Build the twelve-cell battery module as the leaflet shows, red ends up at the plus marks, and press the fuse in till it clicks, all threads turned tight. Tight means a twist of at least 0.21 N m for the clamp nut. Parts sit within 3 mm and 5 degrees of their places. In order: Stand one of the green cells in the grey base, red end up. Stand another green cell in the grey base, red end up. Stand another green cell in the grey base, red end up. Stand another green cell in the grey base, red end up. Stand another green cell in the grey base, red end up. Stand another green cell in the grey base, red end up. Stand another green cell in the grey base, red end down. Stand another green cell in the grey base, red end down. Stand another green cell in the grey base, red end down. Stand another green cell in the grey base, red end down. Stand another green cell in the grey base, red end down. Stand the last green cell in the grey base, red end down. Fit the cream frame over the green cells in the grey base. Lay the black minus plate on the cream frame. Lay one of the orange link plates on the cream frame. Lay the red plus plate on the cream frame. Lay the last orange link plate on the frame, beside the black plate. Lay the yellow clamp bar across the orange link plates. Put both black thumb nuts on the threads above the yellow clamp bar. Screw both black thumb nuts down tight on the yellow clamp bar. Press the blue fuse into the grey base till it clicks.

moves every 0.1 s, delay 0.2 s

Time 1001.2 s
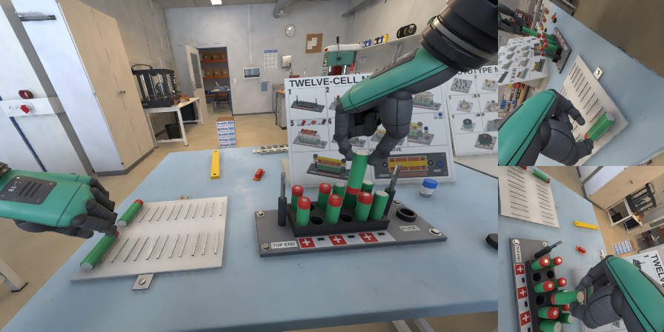C527 R541527310519596519427501568007t516532624i516562626m506545563r489543556l478542551e613516240 L433554302494590542400496494013t515473624i515434625m506456574r490460566l479461560e372536215 E509504

R500522501 L499509500499500500500
R499527500500500499500 L499510500
R500525500 L500509500
R500519500 L500508500
R500514499 L500506499
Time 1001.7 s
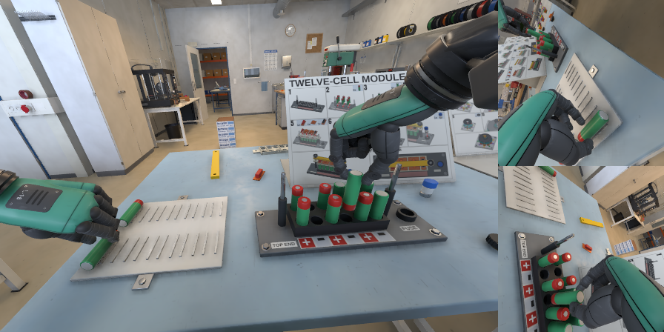C527 R541537310520596519427502568007t516532624i516562626m506545563r489543556l478542551e615519239 L432558302494591541400496494013t515473624i515434625m506456574r490460566l479461560e372536214 E509504

R500512499
R500511500
R500511500e503501496
R500509500 L500500500
hold
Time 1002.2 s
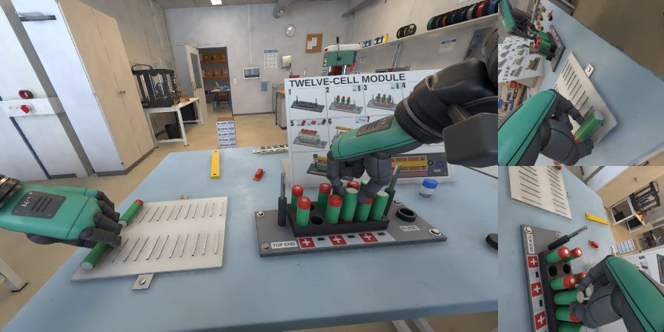C527 R541545310520596519427502568007t516532624i516562626m506545563r489543556l478542551e616523239 L432560302494591541400496494013t515473624i515434625m506456574r490460566l479461560e372536213 E509504

hold
hold
R500499499t501509498i501491498 Lt500496500i500503500
Rt500501500i500499500
Rt500499500i500501500 Lt500496500i500504500
Rt500498500i500501500 Lt500496500i500504500
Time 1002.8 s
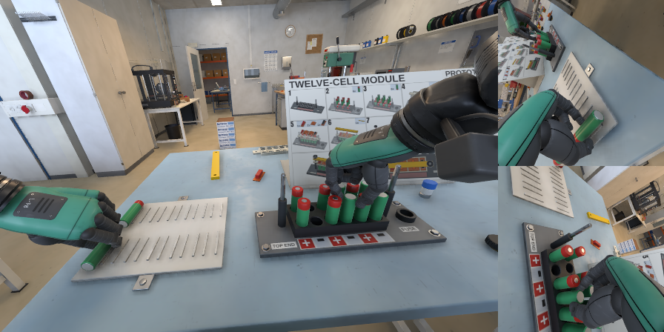C526 R541547310520596519427502568007t516531624i516562626m506545563r489543556l478542551e617523238 L432561302494591541400496494012t515472624i515434625m506456574r490460566l479461560e372536213 E509504

Rt500498499i500502499 Lt500496499i500505499
Rt500498500i500502500 Lt501487496i502513496m500500497r500500497l500500498
Rt500497500i500503500 Lt502478492i504521491l500500497
Rt500498500m500499503r500499502l500499502 Lt502477491i504523490m500500497r500500497
Ri499501500m500499506r500499504l500499503 Lt501484495i502516495m500500497r500500497l501500497
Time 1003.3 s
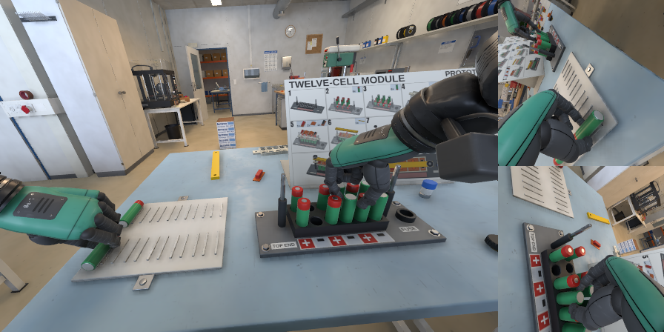C526 R541547310520596519427502568011t515529624i516565626m506545563r489543556l478542551e617523238 L433561302494591541400496494007t515469624i515437625m506456574r490460566l479461559e372536213 E509504

Rr501497505l501497504 Lt501488497i502511497m500500497r500500497
Rm500501505r500499506l501499505 Lm500500497r500500497l501499498
Rm500501504r500500504 Lm500500497r500500497l500500498
Rr500500504l500500503 Lm500500497l500500498
Rm500500502r500500502 Lm500500497r500499497l500500498
